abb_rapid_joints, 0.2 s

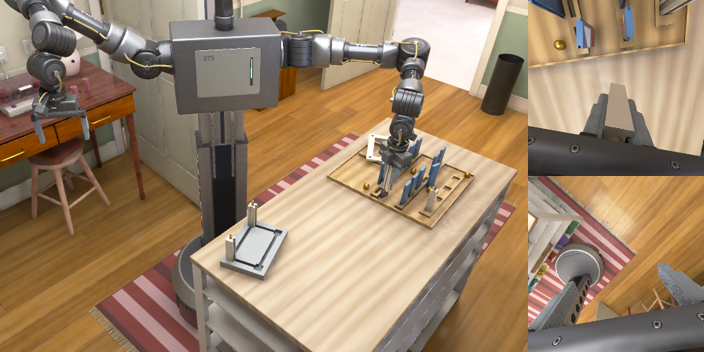R joints -1 127 3 122 -69 31 130, 344 -505 396, 0 0 -100, 0 -100 0, 110. L joints 103 72 -116 107 -76 0 50, 418 509 172, 0 0 -100, 96 27 0, 24. Torso joints 858. Base. Camera 1571 -209 1141, -77 18 -61, 21 98 3
T_ROB_R: MoveAbsJ [-1.5,127.4,3.1,122.4,-68.6,31.4,130.1], vmax, fine, tool0;
T_ROB_R: g_MoveTo 110.0;
T_ROB_L: MoveAbsJ [102.8,71.7,-115.9,107.1,-75.7,-0.3,50.4], vmax, fine, tool0;
T_ROB_L: g_MoveTo 23.7;
Set_torso [858.1];
Set_base [0.0,0.0,0.0];

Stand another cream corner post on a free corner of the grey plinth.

T_ROB_R: MoveAbsJ [-1.4,127.4,3.1,122.4,-68.6,31.5,130.1], vmax, fine, tool0;
T_ROB_L: MoveAbsJ [101.0,65.5,-115.9,113.4,-73.6,-2.2,53.9], vmax, fine, tool0;
T_ROB_L: g_MoveTo 0.1;
